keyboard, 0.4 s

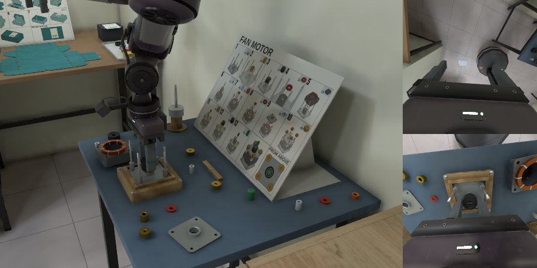R -121 486 810, 0 100 0, -43 0 90, 33. L -517 236 1341, 0 100 0, 66 0 -75, 110. Base. Camera 546, 0 46 89, 100 0 0

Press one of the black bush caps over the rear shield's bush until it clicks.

R> f5 x10
